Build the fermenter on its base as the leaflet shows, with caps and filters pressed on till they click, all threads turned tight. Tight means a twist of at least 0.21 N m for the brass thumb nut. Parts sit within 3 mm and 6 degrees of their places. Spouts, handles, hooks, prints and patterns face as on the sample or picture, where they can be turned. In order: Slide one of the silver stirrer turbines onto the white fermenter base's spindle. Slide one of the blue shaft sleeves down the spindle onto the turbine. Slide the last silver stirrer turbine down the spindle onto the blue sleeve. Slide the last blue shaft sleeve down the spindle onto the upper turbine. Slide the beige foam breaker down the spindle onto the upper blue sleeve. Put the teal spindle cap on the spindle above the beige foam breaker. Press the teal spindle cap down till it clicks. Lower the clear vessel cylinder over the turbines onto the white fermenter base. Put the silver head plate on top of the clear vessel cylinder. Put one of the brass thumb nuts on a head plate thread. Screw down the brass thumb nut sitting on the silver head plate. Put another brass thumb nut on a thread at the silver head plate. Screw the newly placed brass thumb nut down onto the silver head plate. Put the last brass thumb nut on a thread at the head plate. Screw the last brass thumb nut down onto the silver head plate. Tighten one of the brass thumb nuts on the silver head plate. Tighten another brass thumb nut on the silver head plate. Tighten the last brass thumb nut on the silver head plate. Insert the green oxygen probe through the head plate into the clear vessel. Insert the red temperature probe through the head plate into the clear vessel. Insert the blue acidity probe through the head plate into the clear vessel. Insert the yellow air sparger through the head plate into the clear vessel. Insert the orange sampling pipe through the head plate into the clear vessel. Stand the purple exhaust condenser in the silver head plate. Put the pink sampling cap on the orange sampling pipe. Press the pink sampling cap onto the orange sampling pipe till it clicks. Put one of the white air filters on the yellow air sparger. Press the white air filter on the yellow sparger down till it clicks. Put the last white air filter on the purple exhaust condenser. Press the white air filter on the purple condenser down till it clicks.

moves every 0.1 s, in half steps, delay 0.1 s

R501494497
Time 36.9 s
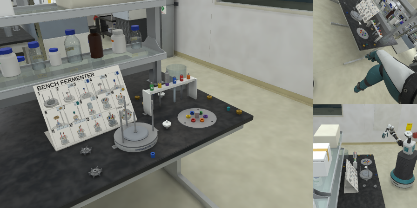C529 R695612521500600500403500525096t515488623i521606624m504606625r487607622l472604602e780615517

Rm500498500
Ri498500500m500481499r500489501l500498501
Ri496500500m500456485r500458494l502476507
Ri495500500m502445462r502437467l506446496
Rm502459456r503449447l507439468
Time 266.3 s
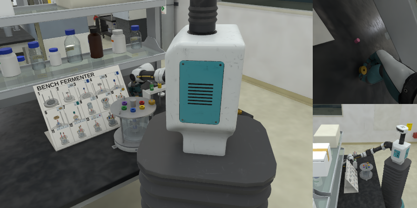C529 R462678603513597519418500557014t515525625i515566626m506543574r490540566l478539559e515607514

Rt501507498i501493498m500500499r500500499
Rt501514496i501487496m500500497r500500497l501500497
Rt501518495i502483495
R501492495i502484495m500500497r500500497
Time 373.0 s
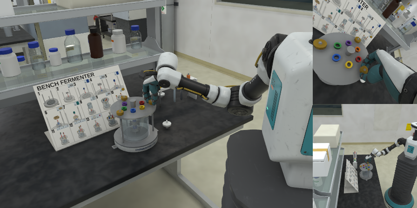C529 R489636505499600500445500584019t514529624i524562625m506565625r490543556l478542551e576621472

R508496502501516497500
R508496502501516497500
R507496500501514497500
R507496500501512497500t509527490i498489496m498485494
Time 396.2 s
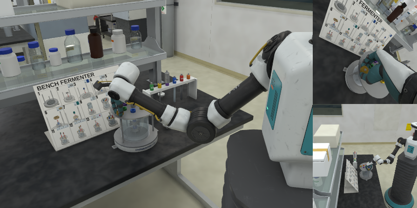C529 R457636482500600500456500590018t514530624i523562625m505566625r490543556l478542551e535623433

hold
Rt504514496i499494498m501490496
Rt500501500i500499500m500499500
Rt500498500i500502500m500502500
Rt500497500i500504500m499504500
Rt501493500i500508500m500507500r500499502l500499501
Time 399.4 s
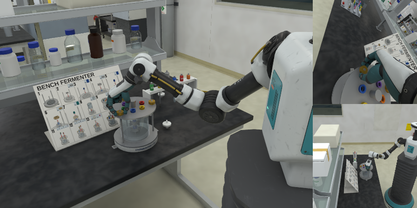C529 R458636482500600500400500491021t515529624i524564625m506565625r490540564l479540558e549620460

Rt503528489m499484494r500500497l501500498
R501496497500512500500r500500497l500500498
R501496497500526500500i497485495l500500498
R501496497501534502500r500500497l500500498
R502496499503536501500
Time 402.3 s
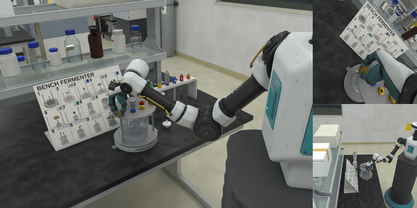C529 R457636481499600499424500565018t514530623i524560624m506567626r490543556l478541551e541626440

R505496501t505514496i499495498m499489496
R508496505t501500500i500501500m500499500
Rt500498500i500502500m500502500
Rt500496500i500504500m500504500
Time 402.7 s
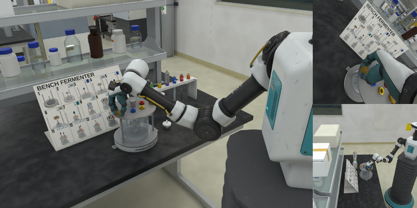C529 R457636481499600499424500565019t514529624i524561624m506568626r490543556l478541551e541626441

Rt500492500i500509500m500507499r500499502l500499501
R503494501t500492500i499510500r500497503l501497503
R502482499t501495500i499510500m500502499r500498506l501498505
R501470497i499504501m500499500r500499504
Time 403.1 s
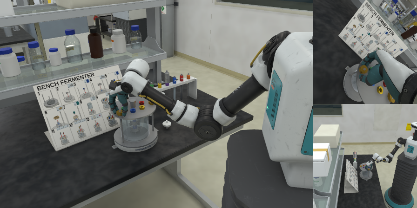C529 R458635483500600499425500566037t514521624i524571625m506575625r490541558l478539553e541625441

R502464496t501500501i500500501
R502468496m500499500r500500502l500500502
R501478497
Rr500500502l500500502
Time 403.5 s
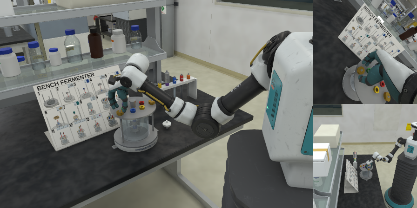C529 R458630482500600499425500566037t515521625i524573626m506573625r490541562l479539557e539624442

Rr500500502
Rl500500502
Rr500500502
Rt500499500i500502500m500499500
Rt500492501i499510502m499491496
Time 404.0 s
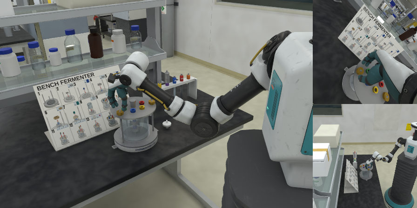C529 R458629482500600499425500566037t515521625i524573626m506573625r490541565l478539559e539624442

Rt500481501i496521501m499478480
Rt500473499i494527498m499473461
Rt500475497i494522496m500481456
Ri498512497m500493473
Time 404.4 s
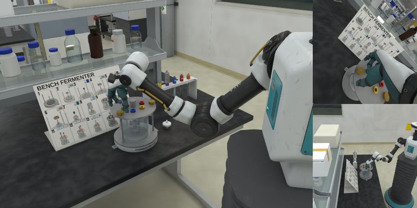C529 R458629482500600499425500566063t515495625i518601625m505544587r490541565l478539559e539624442

Ri497505499m501500488
Rm501500496
hold
hold
hold
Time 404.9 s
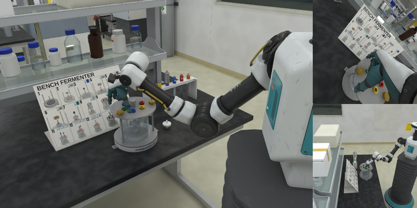C529 R458629482500600499425500566072t515488623i515606623m506543574r490541565l478539559e539624442

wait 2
R506482510502498499500t500508502i500492502
R509470527t500517502i500482502
R516466549501494497500t500516501
R522472566500490496500t500511500i500488500
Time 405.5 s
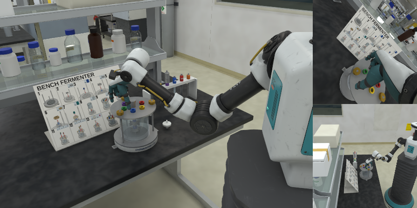C529 R459626487501600500423501564049t515502625i515590626m506543574r490541565l478539559e539621448

R528476584501488495500t500510500i500489500
R531480593504486495500t500513500i500488500
R534486599506486494500t500512500i500488500
R537490599506486494500t500510500i500489500
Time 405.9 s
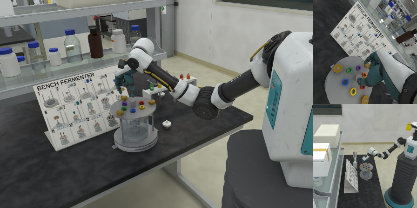C529 R465623506505600502418503557029t515516625i515577626m506543574r490541565l478539559e545615464

R536496598507488496500t500508500i500495500
R535500600509488495500t500500499i500497499
R537504599510490497500t501510498i501487497m500500498r500500499l501500499
R537504599510490497500t500503499i500496499m499500500r500500501l501500500
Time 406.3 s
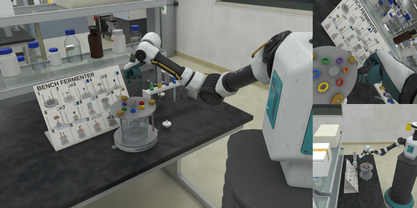C529 R472623527508599507413504550019t515522624i516568625m506543574r490541565l478539559e552607476

R538508597510492497500t501513498i501488498m500500498r500500499l500501499
R539510595510492497500t499498501i499506502m500500501r500500501l500500501
R541514594511494498500
R541516590511494498500
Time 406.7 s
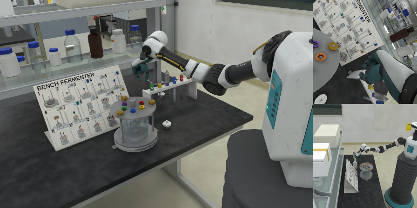C529 R478625544510599513411503546010t515528624i516564625m506543573r491541565l479539559e555603481

R538518578511496498500
R531520563510496501500t500499500
R524522544508498502500
R517522527505498501500
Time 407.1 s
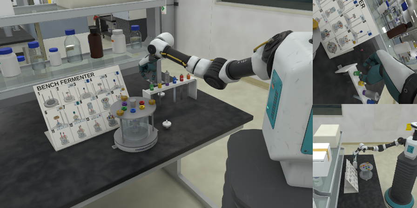C529 R485631561510598520410500543017t515524624i515569626m506543574r491541566l479539560e557598485

R509514511
hold
hold
hold
hold
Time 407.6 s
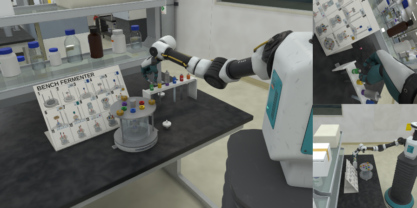C529 R486633563510597521409500542017t515524624i515569626m506543574r491541566l479539560e557598485

hold
R504496495
hold
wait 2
R502510499
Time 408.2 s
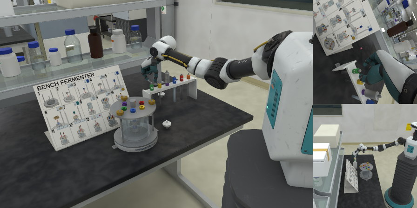C529 R487633563510597521409500542017t515524624i515569626m506543574r491541566l479539560e557598485

R503524501
R503536501
R503536498
R502532496
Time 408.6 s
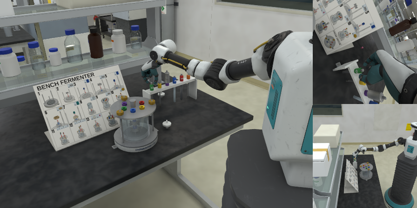C529 R487639564510597521409500543017t515524624i515569626m506543574r491541566l479539560e556599484

R502524496
hold
R502500496
hold
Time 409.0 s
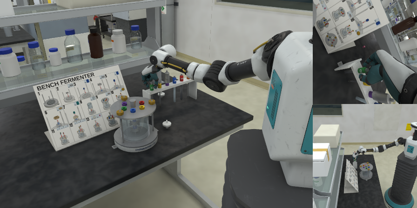C529 R487644564510597521409500542017t515524624i515569626m506543574r491541566l479539560e556600483

hold
Rt500505500i500494500
hold
Rt500505500i500493499
Rt500504500i500493499
Rt500504500
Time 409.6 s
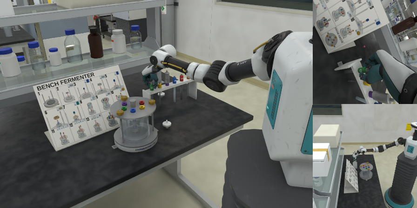C529 R487644564510597521409500543009t515529624i515563625m506543574r491541566l479539560e556600483

Rt500501500i500499500
Rt501511496i502489496m500500499r500500499l500500499
Rt502523492i504478491m500500497r500500497l501500497
Rt503530487i505472486
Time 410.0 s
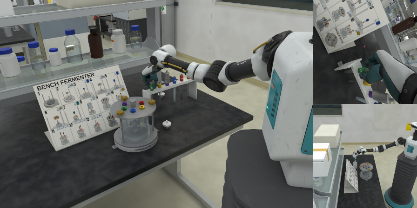C529 R487644564510597521409500543006t515530624i516560625m506543573r491541566l479539559e556600483

Rt503528488m500500497r499500497l501500497
R501484495t504529488i505472486m500500497r499500497l500500497
R502464496m500500497
R502440496m500500497r500500497l500500498
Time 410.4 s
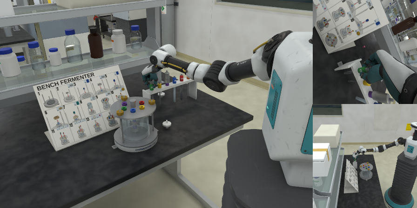C529 R487641564510597521409500542005t515532624i516560625m506544569r490540561l479539555e556600483

R502420496i505472487m500500497r500501497l501501498
R504410495
R504406495m500500497r500501497l500501498
R502404496
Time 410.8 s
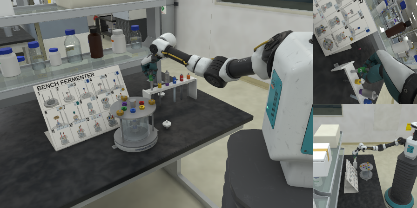C529 R487625564510597521409500542005t515532624i516560625m506544566r490541558l479540553e557595486

R502404496
R493408481499500498500m500501498r500501499l500501499
R482420455
R466434425501500497500
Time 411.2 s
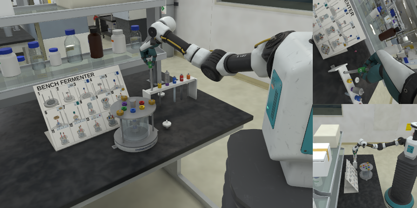C529 R485608560510597521409500543005t515532624i516560625m507545563r490542557l478541551e553590487

R459450406501500497500
R455460396
R457466395
R457470395500500500500
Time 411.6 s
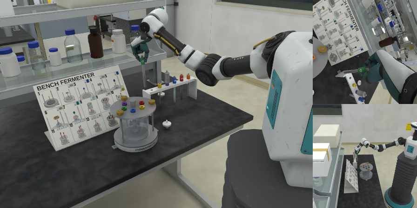C529 R476600541511597521410501543005t515532624i516560625m507545563r490542556l478541551e547595481

R459474394
R460476391501500502500
R461478390502498503500
R461482390502500503500
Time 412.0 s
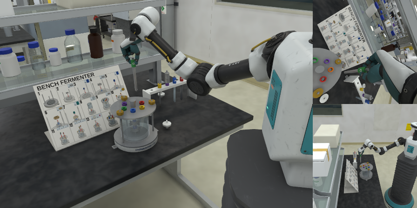C529 R468596520510597522409499542005t515532624i516560625m507545563r490542556l478541551e537600471

R464490391500500504500
R468498398
R477506409
R487514428497500499500
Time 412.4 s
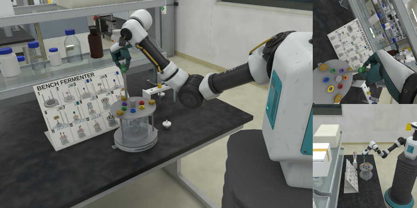C529 R461596500508597523410497542005t515532624i516560625m507545563r490542556l478541551e529606456

R497518448497500495500
R502516468497500495500
R501508483
hold
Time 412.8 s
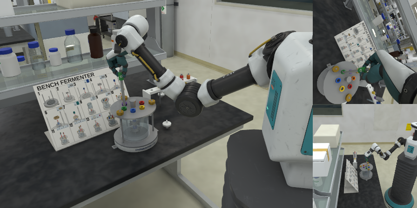C529 R460600493510597521410500543005t515532624i516560625m507545563r490542556l478541551e527608451

hold
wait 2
R502496499
R500498500
R498500501
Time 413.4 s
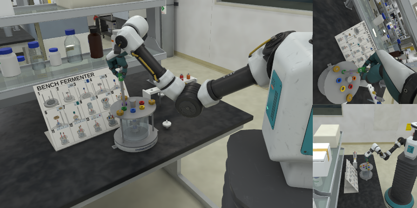C529 R460600493510597521410500543005t515532624i516560625m507545563r490542556l478541551e527608451

R498502501
R500504500
R502506499
R503506498
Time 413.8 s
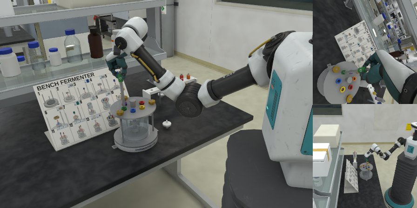C529 R459602494510597521410500543005t515532624i516560625m507545563r490542556l478541551e528609451

R502504496
R501504497
R501506497
R502508496
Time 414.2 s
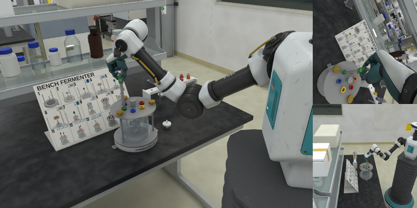C529 R459603494510597521410500543005t515532624i516560625m507545563r490542556l478541551e528610451

R502508496
hold
hold
R502524499
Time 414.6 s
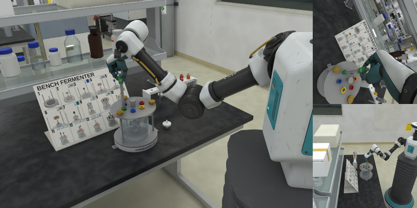C529 R459603494510597521410500543005t515532624i516560625m507545563r490542556l478541551e529610451

R503542498
R504562495
R504570495
R504576495
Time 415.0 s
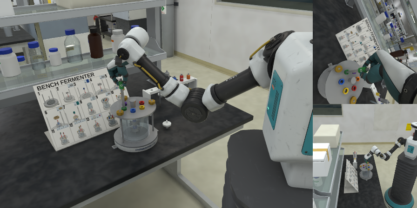C529 R460612494509597521410499543005t514532624i516560625m507545563r490542556l478541551e533615450

R502572496
R502564496
R502554496
R504536495
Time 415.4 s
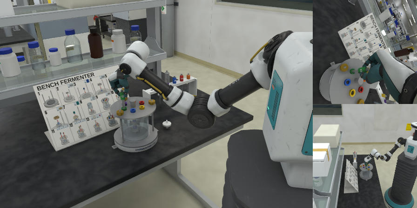C529 R460623494509597521410499543005t515532624i516560625m507545563r490542556l478541551e538620449

R502520496
hold
hold
hold
R502516496
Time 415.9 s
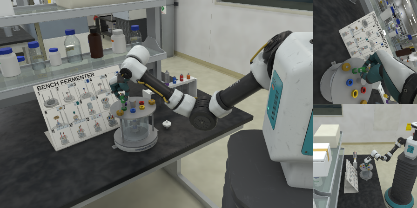C529 R460625494510597521410500543005t515532624i516560625m507545563r490542556l478541551e539620449

R502524496
R502532496
R502532496t506528488r499501499l500501500
R502530496
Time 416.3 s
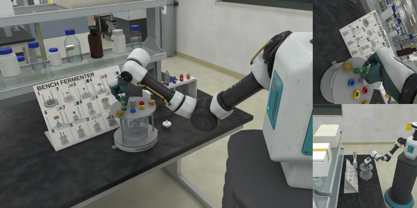C529 R460629493509597521410500543005t515532624i516560625m507545563r490542556l478541551e540622448

R502528496
hold
R502514496
hold
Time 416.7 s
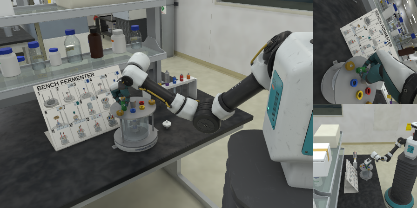C529 R460632493509597521410499543005t516532624i516560625m507545563r489543556l478542551e541623448

hold
R502510496499486498500
R502508496499474498500
R502508496499478498500
Rt502528489i506471486
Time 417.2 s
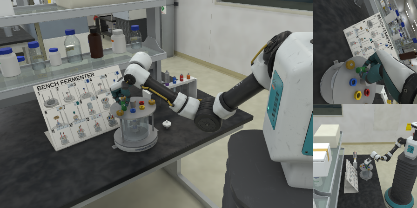C529 R460632494507597522405499532005t518532624i516560625m507545563r489543556l478542551e543623450

hold
hold
R501510495499486498500
R501510495500474500500
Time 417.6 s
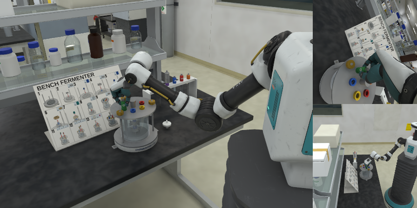C529 R460632494506597523404500529005t517532624i516560625m507545563r489543556l478542551e544623451

R502510496500478500500
Rt500527489
R501510495
hold
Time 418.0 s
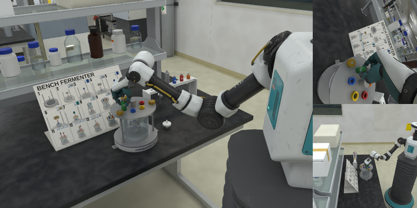C529 R460632494504597524402499520005t518532624i516560625m507545563r489543556l478542551e546623453

hold
R502502496t500514496i503484495
R502494496t501500500i500499500
Rt500498500i500502500
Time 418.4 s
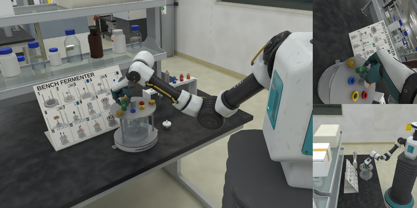C529 R460631493504597523402499520006t518532624i515561626m507545563r489543556l478542551e546623453

Rt500496500i500503500
Rt499493500i500507499m500500502r500499502l500499501
R502492496t498493500i500508499m500497504r501497503l501498505
R501478497t498496500i499505500m500499507r500498506l500499503
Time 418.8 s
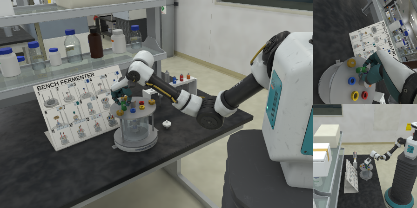C529 R460631493504597523402500520016t517525624i515568625m507544565r490541558l478541552e546623453

R501460497m500500506r500499504l501498505
R503444501m500501506l501499504
R509438506500504500500m500500505r500500502
R530452526498514501500m500500502r500500502
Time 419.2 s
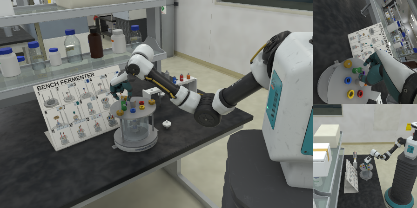C529 R460624494504597523402500520018t516524624i515570625m507543572r490540562l479539557e544621454

R553476545498526501500m500500502r500500502l500500502
R570500553498530501500r500500502
R571512548500528500500r500500502
R566516539500526500500r500500502
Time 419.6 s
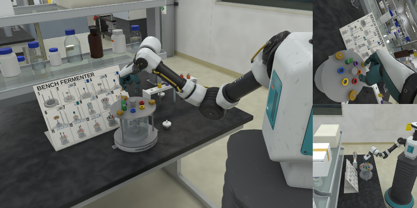C529 R472621504508597521407499538018t516524624i515570625m507543574r490540565l478539560e554619466

R554514531500522500500
R544508522500516500500
R533504515501512497500
R520500509
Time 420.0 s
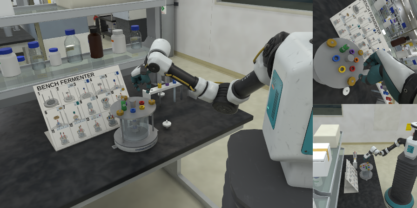C529 R481624509510598520412499548018t516524624i515570625m507543574r490540566l478539560e563618471

R507498503500504500500
hold
hold
hold
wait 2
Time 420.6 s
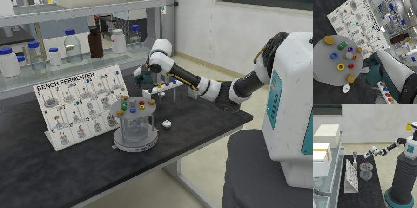C529 R483624510511597519414500550018t516524624i515570625m507543574r490540566l478539560e565617473

R501498497
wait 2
B499499500
B498497502
B495494503
B492490505
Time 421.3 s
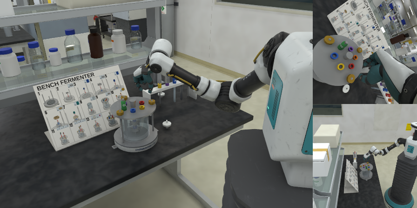C529 R483624510511597520413500550018t516524624i515570625m507543574r490540566l478539560e566617473

B488486507
R504496500 B486483509
B483480510
B481477511
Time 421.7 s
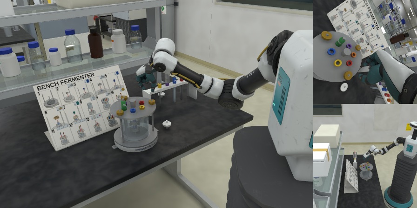C529 R486624513511597520412500548018t516524624i515570625m507543574r490540566l478539560e569617478

B479475512
B478472513
B476470515
B474468516
